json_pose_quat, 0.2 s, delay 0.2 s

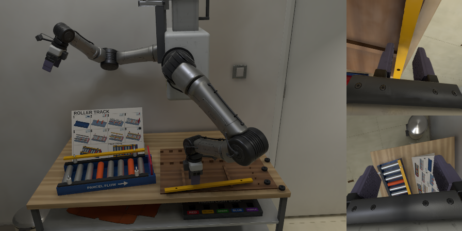R 635 -90 540, 50 0 -87, 0 -100 0, 94. L -20 206 69, 0 1 -100, -13 99 1, 36. Base. Camera 95 1270 810, -2 -93 -37, -100 4 -3
{"right": {"position": [0.635, -0.090, 0.540], "rotation": [0.001, -0.966, 0.002, -0.258], "gripper": 0.094}, "left": {"position": [-0.020, 0.206, 0.069], "rotation": [0.000, 0.063, -0.998, -0.003], "gripper": 0.036}, "base": [0.000, 0.000, 0.000]}

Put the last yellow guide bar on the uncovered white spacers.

{"left": {"position": [-0.089, 0.199, 0.047], "rotation": [0.002, 0.063, -0.998, 0.001]}}
